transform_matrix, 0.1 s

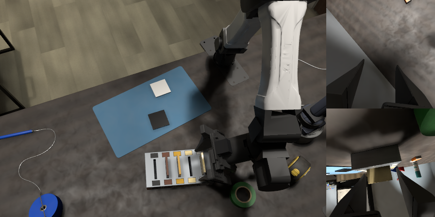R 316 -23 50, 75 -31 -59, 38 92 0, 72. L 372 302 154, 48 -14 -86, -81 -45 -38, 75. Camera 483 92 714, -21 -40 -89, -89 45 0
right matrix: -0.545 0.382 0.746 0.316 0.226 0.924 -0.308 -0.023 -0.808 0.001 -0.590 0.050; gripper: 0.072
left matrix: 0.337 -0.807 0.485 0.372 -0.881 -0.451 -0.139 0.302 0.331 -0.381 -0.863 0.154; gripper: 0.075

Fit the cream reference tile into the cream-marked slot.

right matrix: -0.547 0.383 0.745 0.312 0.222 0.924 -0.311 -0.022 -0.807 -0.005 -0.590 0.048
